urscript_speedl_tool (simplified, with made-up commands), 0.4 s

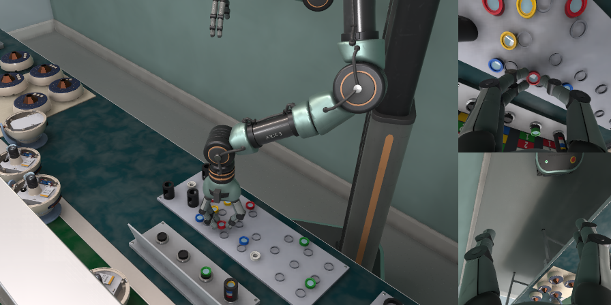R -20 627 1512, 0 100 0, -23 0 -97, 126, tips 0 -75 146, 12 74 147, -12 74 147. L -12 865 850, 0 100 0, 96 0 -29, 17, tips 0 17 145, 12 -17 147, -12 -16 147. Base. Camera 893, 0 61 79, 100 -1 0

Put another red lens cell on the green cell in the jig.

right: speedl(in_tool([0.000, 0.000, 0.000, 0.00, 0.00, 0.00]), a=5)
right: rq_move(0)
right: set_thumb([0.000, 0.000, 0.000])
right: set_index([0.000, 0.000, 0.000])
right: set_middle([0.000, 0.000, 0.000])
left: speedl(in_tool([-0.152, 0.011, -0.056, 0.00, 0.00, 0.00]), a=5)
left: rq_move(228)
left: set_thumb([0.000, 0.000, 0.000])
left: set_index([0.000, 0.000, 0.000])
left: set_middle([0.000, 0.000, 0.000])
set_base([0.000, 0.000, 0.000])
